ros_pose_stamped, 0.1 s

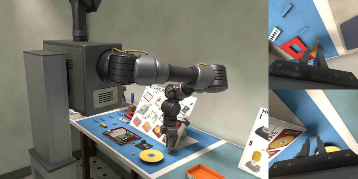R 402 -219 37, 0 0 -100, -57 -82 0, 24. L 628 395 87, 20 -26 -94, 78 63 -1, 24. Base. Camera -483 -906 622, 66 71 -25, 73 -68 1
right_pose: {position: {x: 0.4016, y: -0.2186, z: 0.0372}, orientation: {x: -0.955, y: 0.297, z: 0.001, w: 0.001}}
right_gripper: {position: 0.0237}
left_pose: {position: {x: 0.6278, y: 0.3949, z: 0.0872}, orientation: {x: 0.424, y: 0.890, z: -0.075, w: 0.150}}
left_gripper: {position: 0.0238}
base: {forward: 0.0000, left: 0.0000, turn_left: 0.000}

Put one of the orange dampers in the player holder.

right_pose: {position: {x: 0.4015, y: -0.2188, z: 0.0370}, orientation: {x: -0.955, y: 0.297, z: 0.002, w: 0.001}}
left_pose: {position: {x: 0.6390, y: 0.4078, z: 0.0589}, orientation: {x: 0.415, y: 0.893, z: -0.074, w: 0.156}}
